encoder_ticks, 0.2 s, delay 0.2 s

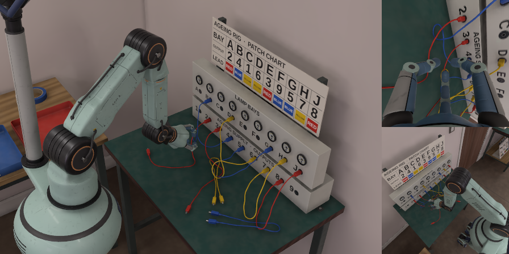R joints -14 47 130 0 -51 53, 508 130 854, 74 19 -65, 57 -70 44, 25, tips 0 -20 147, 17 10 146, -18 10 147. Torso joints 312. Base. Camera -317 -1074 2090, 44 64 -63, 82 -57 0
1894,2579,3530,2050,1463,2650,25,0,-20,147,17,10,146,-18,10,147,312,0,0,2048

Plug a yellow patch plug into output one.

2074,2544,3609,1831,1476,2669,25,0,-21,147,17,10,147,-17,10,147,312,0,0,2048
